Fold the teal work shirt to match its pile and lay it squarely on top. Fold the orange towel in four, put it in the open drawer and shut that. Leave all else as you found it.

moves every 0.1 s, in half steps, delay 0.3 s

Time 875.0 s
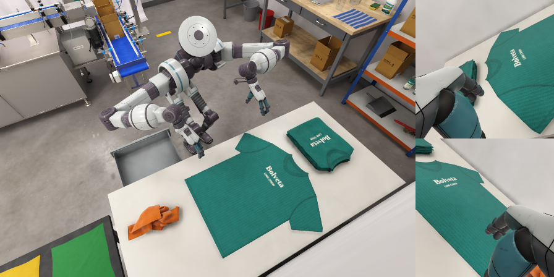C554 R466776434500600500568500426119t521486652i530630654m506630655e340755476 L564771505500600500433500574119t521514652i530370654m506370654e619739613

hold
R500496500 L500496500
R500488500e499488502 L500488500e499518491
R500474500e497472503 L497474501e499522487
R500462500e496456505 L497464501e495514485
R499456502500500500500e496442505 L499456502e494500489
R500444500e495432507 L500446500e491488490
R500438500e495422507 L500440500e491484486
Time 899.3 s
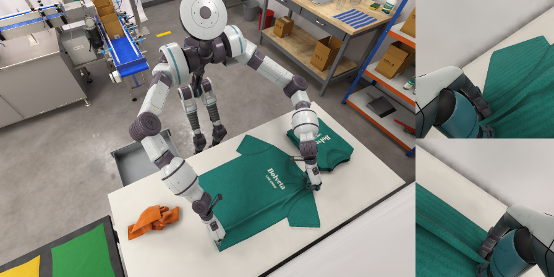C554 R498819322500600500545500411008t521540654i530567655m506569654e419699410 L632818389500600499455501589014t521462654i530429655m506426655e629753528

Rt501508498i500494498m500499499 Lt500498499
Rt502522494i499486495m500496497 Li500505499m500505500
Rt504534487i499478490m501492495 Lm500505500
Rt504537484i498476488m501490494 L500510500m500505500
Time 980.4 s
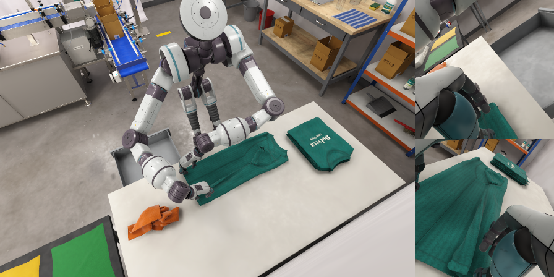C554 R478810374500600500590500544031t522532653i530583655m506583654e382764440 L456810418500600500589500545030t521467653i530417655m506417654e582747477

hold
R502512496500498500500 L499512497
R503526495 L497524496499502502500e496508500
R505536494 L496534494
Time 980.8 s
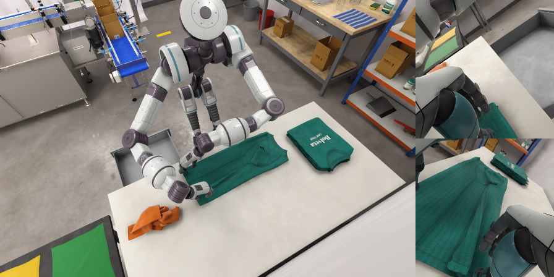C554 R478810374500600500590500544031t522532653i530583655m506583654e382764440 L456810418500600500589500545030t521467653i530417655m506417654e582747477

R505534494 L497530492
R504520496 L498518495
hold
hold
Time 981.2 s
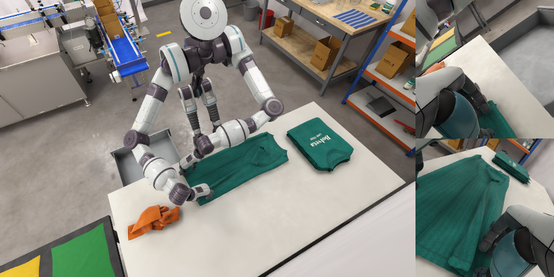C554 R478815373500600500589500545031t522532653i530583655m506583654e383766440 L455815417499600500590501544030t521467653i530417655m506417654e582749477

hold
hold
R500502500 L500502500
R500504500 L500504500
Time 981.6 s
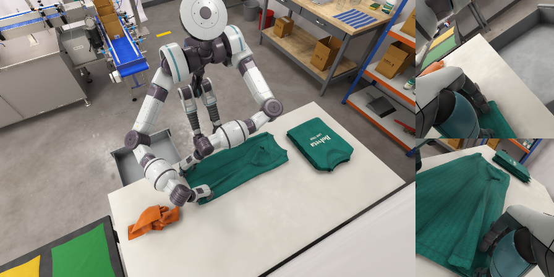C554 R479817373500600500589500545031t522532653i530583655m506583654e385766440 L455816417499600500590501544030t521467653i530417655m506417654e581750477

R500506500 L500506500
R500508500 L500508500
R500508500 L500508500
L500508500
R498506499 L500506500
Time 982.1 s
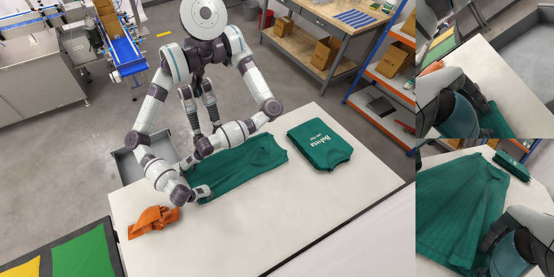C554 R479817373500600500589500545031t522532653i530583655m506583654e385767440 L455817417499600500590501544030t521467653i530417655m506417654e581751478

Ri499500500 L500508500
Li500499500
hold
R501506498
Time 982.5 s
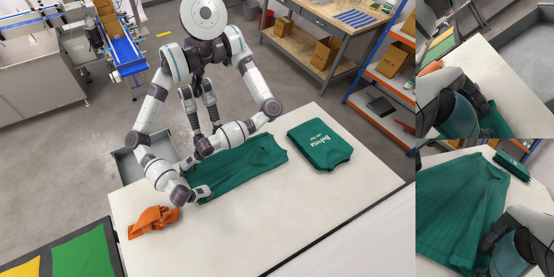C554 R479818373500600500589500545031t522533653i530583655m506583654e385767440 L455818417499600500590501544030t521467653i530417654m506417654e581751478

L500506500m500500501
R499506497t499500501
R498506499
hold
Ri501500500
Li500498501
Rt500505499i500497500m500497500 Lt500497500i500502500m500504500
Rt500507499i500496500m500495500 L500508500t500496500i500504500m500505500
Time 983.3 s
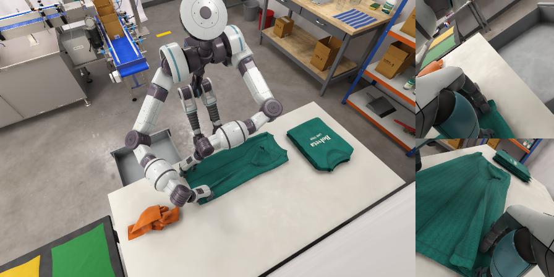C554 R479818373500600500589500545030t521533654i530583654m506583654e385767440 L455818417499600500590501544030t521467653i530417654m506417655e581752478

Lt500496500i500505500m500505500
Ri500496500m500495500 Lt500496500i500504500m500505500
R499508497t500504500i500496500m500495500 L501506498t500496500i500504500m500505500
Ri500496500m500495500 Lt500495500i500505500m500505500
Rt500504500i500495500m500495500 Lt500495500m500505500
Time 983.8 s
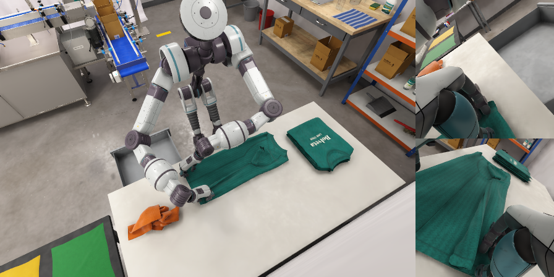C554 R479818373500600500589500545020t521539653i530579654m506578654e385767440 L455818417499600500590501544022t521464653i530422655m506422655e580752478

Rt500504500i500495500m500495500 L503508499t500495500i500505500m500505500
R498506499t500505500i500494500m500495500 Lt501494500i500505500m500506500
Rt500505500i500494500m500494500 Lt501494500i500505500m500506500
Rt500505500i500493500m500494500 L500508500t500493500i500505500m500506500
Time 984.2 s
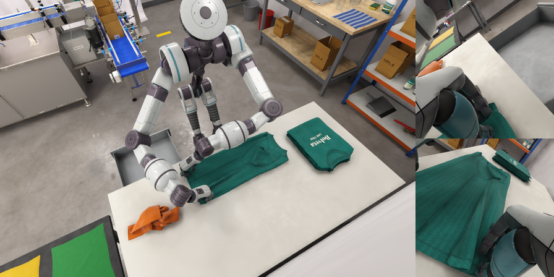C554 R479818373500600500589500545014t521541653i530577655m506573655e385767440 L455818417499600500590501544015t521461654i530426655m506427655e580752478

R496508498t500505500i500492499m500494500 Lt500492499i500506500m500506499
Rt500505500i500492499m500494500 L500508500t500492499i500506500m500506499
Rt500506500i500492499m500494500 Lt501497499i500506499m500506499
Rt500506499i500498499m500496499 L501506498t501495499i500504499m500501499
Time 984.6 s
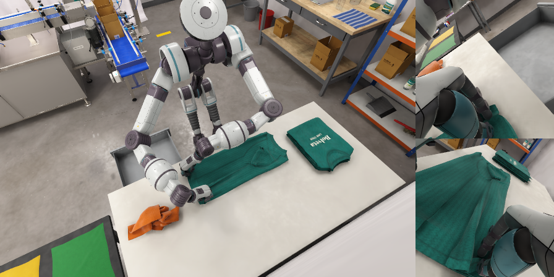C554 R479818373500600500589499545001t521547654i530570656m506566655e385767440 L455818417499600500590501544004t521457654i530432655m506433655e580751478

Ri500496499 Lt502481494i500511496m500505497
Rt501518494i499487495m501493496 L501508498t504468488i499518492m501509495
Rt503530488i498478491m501489494 Lt505460482i498524488m501512494
Rt505539481i498472487m502486492
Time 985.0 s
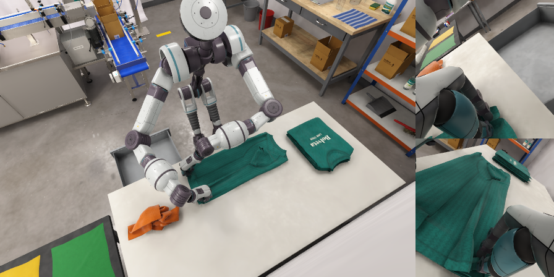C554 R479818373500600500589499545000t521548654i530568656m505563656e385767440 L455818417499600500590501544000t521456654i530435655m506436655e580751478

Li498525488m501510495
R499506497
hold
R498508499
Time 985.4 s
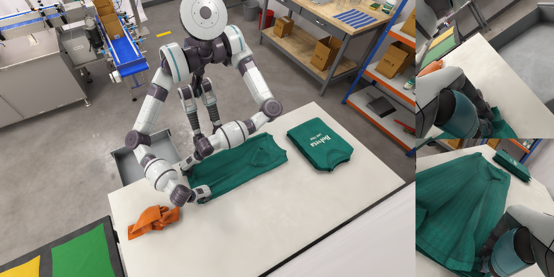C554 R479818373500600500589500545000t521550654i528567655m509562655e385767440 L455818417499600500590501544000t522453654i532435655m506439653e580752478

hold
hold
L500508500
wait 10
R502496501 L506496501
R507484504 L512484504
R515468505 L517470506
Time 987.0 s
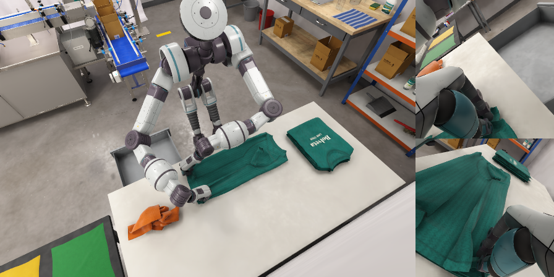C554 R479818373500600500589500545000t523549654i531567655m511563656e385767440 L455818417499600500590501544000t521453654i530435655m507439653e580752478

R521456508499500502500 L521456512
R526448511 L526448515501500498500
R529448514 L531446518
R533446514 L532448516e537466507
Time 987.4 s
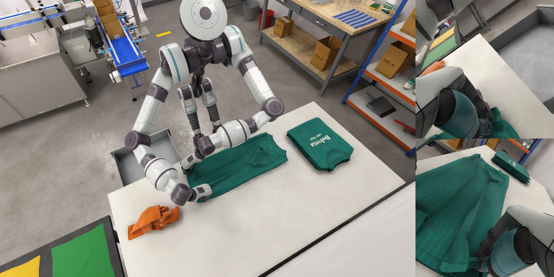C554 R481814373500600500589500545000t523549654i531567655m511563656e385767440 L457814418499600500590501544000t521453654i530435655m507439653e583750478

R535446515 L534448517e539464511
R538448517 L536448518e540466513
R540450518 L538448521e541470516
R543452521 L540450522e542472519
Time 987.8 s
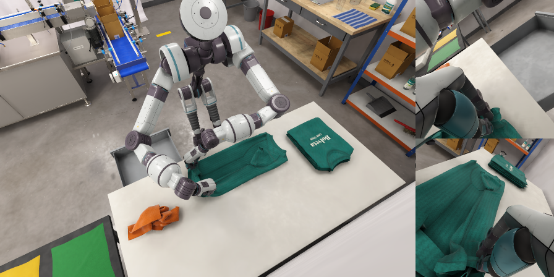C554 R487803376499600500589501545000t523549654i531567655m511563656e387764437 L463803421500600500590500545000t521453654i530435655m507439653e590744480

R543454521 L541452521e541472521
R542456519 L539456520e539472520
R538466519 L537464521e537478521
R532472516 L531472518e530482517
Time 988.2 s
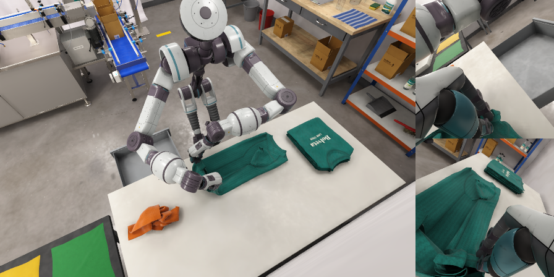C554 R496791381499600500589501545000t523549654i531567655m511563656e392762434 L472791426500600500589500545000t521453654i530435655m507439653e600736484

R525478512 L523478512
R514490507 L513490506
L504496502
hold
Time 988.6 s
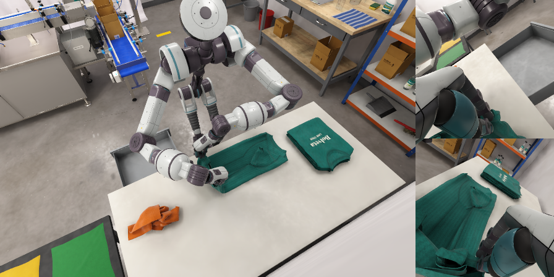C554 R502785384499600500589501545000t523549654i531567655m511563656e395761432 L479785429500600500590500545000t521453654i530435655m507439653e605733487

hold
hold
hold
hold
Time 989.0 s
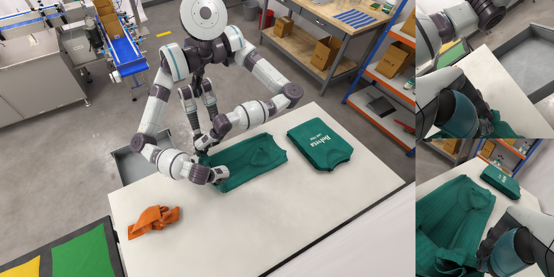C554 R504785384499600500589501545000t523549654i531567655m511563656e396761431 L480784430500600500590500544000t521453654i530435655m507439653e607732488

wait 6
R508492502 L506492505
R517482502 L512482513
R529470505 L520470519
R536464509 L526464524
R541456512 L531456527500498500500
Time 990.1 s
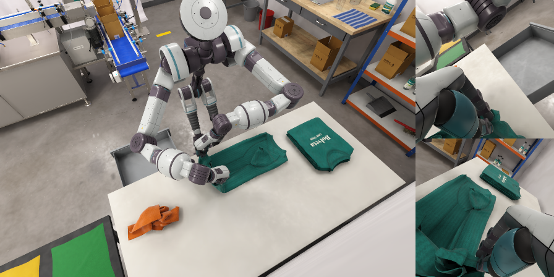C554 R504784384499600500589501545000t523549654i531566655m511563656e398761430 L480783431500600500590500544000t521453654i530435655m507439653e608731489

R543452512 L535452529
R545452513501500498500 L536452531
R545452513 L536454531e537466529
R547452514 L536454531
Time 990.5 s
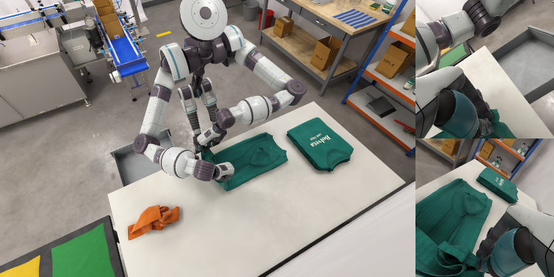C554 R511777386499600500589501545000t523549654i531566655m511563656e402760428 L485777435500600500589500545000t521453654i530435655m507439653e612728492

R546452516 L537452529
R546454516 L539454530
R546454516 L539454530
R547456519 L541458529
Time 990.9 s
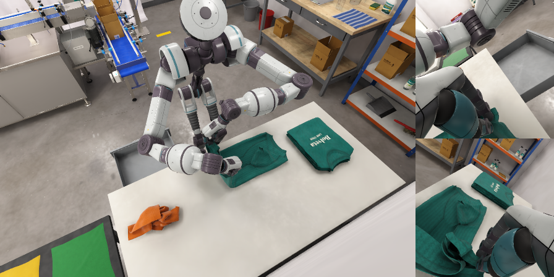C554 R520767388500600500589500545000t523549654i531566655m511563656e410757424 L492767441500600499589500545000t521453654i530435655m507439653e620722498

R547458521e539478484 L542456528
R547458521 L546456525
R547456521 L546456525
R544460520 L542462523e529476541
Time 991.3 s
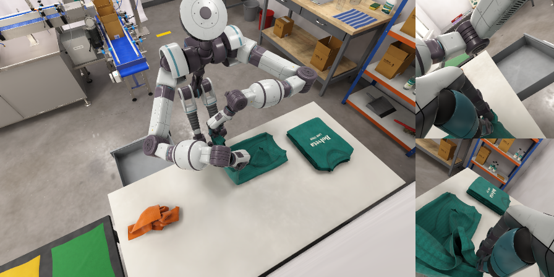C554 R530757393500600500589500545000t523549654i531566655m511563656e421753420 L501757448500600500589500545000t521453654i530435655m507439653e628716507

R540466518 L538466521e525476539
R530474515 L530472515e520482532
R523480512 L524480510e516488526
R513490506 L513490506502500501500
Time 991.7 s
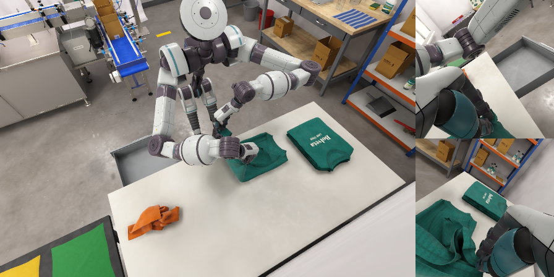C554 R540748397500600500589500545000t523549654i531566655m511563656e429748418 L510749453500600500589500545000t521453654i530435655m507439653e634711516

hold
hold
hold
hold
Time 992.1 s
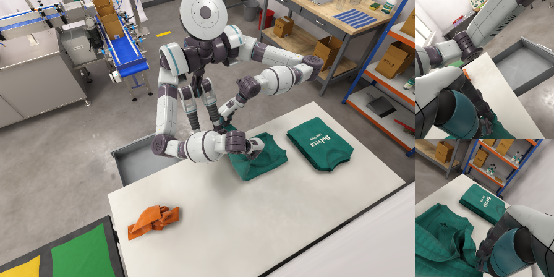C554 R544745399500600500589500545000t523549654i531566655m511563656e432747417 L514745455500600500589500545000t521453654i530435655m507439653e636710520

hold
hold
hold
hold
hold
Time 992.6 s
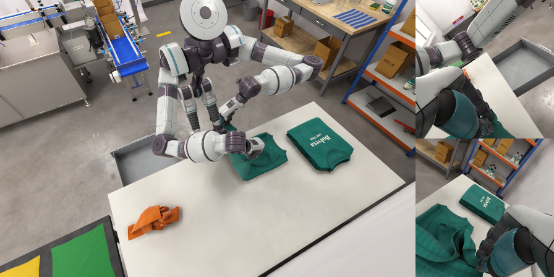C554 R544745399500600500589500545000t523549654i531566655m511563656e432747417 L514745455500600500589500545000t521453654i530435655m507439653e636710519

hold
R511498505 L511498505499500502500
R521496511499500502500 L523496512497500505500
R534494517497500505500 L539496520496500509500
R543496521 L548496524495500511500
R549498527495500506500 L556498528494502513500
R549498527495500506500 L555500528494502513500
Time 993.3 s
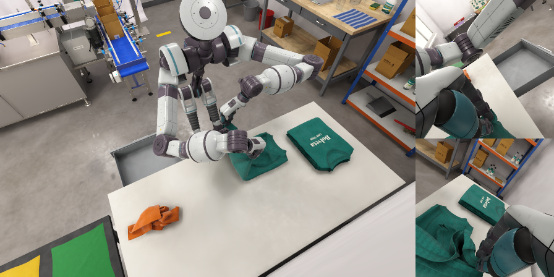C554 R546744400499600500589501545000t523549654i531566655m511563656e434747417 L517744456498600499589503545000t521453654i530435655m507439653e638711523

R548498524495500506500 L554502527494500513500e529514595
R548506524497500505500 L550506525495500511500e524510590
R547514523497500505500 L548514524495500511500
R545522522 L548522524495500511500
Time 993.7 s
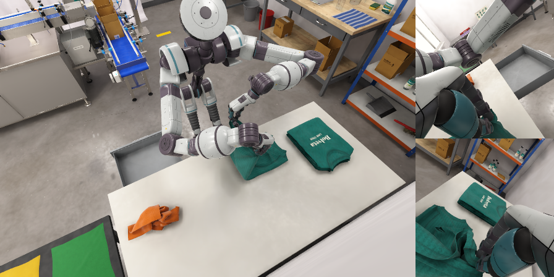C554 R556744405495600497589506545000t523549654i531567655m511564656e443744416 L528744461489599494589512544000t521453654i530435655m507439653e644715540

R545532522498500504500 L547532523495500511500
R543538521497500505500 L545540522496500512500
R543544521497500505500 L543546521496500512500
R541550521496500504500 L543550521495500511500
